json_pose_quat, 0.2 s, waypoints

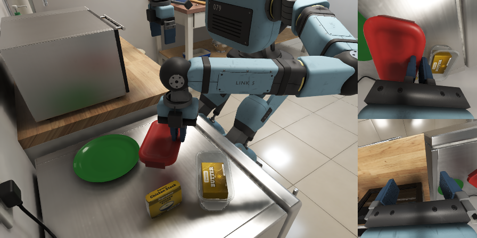R 505 81 1116, 0 0 -100, 0 100 0, 94. L 654 431 973, 1 2 -100, -74 67 1, 11. Camera 887 834 1376, -40 -69 -60, -85 52 -3
{"right": {"position": [0.505, 0.081, 1.116], "rotation": [0.000, 0.000, -1.000, 0.000], "gripper": 0.094}, "left": {"position": [0.654, 0.431, 0.973], "rotation": [0.007, -0.407, 0.913, 0.007], "gripper": 0.011}}

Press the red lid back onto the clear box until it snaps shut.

{"right": {"position": [0.505, 0.081, 1.117]}, "left": {"position": [0.645, 0.453, 0.978], "rotation": [0.060, -0.438, 0.896, 0.038], "gripper": 0.000}}
